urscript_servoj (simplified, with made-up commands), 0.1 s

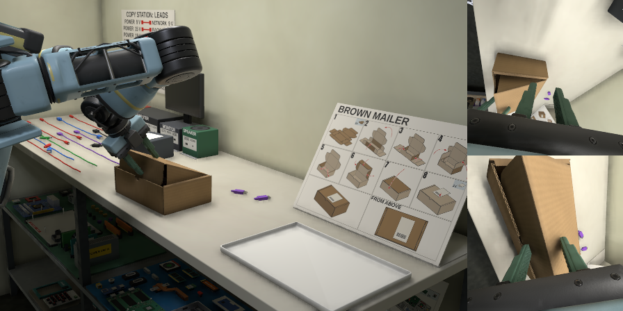R joints 120 16 -115 121 -129 76 22, 452 -31 113, 59 4 -81, 81 5 59, 50. L joints 93 56 -72 110 86 -64 -29, 517 192 175, 30 -46 -83, 95 20 23, 30. Torso joints 468. Base. Camera -192 -1213 495, 60 76 -26, 79 -62 1
right: servoj([2.0951, 0.2774, -2.0150, 2.1147, -2.2443, 1.3213, 0.3917])
right: rq_move(138)
left: servoj([1.6168, 0.9771, -1.2488, 1.9271, 1.5026, -1.1249, -0.5148])
left: rq_move(186)
set_torso([0.468])
set_base([0.000, 0.000, 0.0000])

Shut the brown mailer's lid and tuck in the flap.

right: servoj([2.0939, 0.2770, -2.0164, 2.1127, -2.2471, 1.3209, 0.3923])
right: rq_move(140)
left: servoj([1.6166, 0.9769, -1.2489, 1.9261, 1.5027, -1.1249, -0.5154])
set_base([0.000, 0.000, 0.0002])
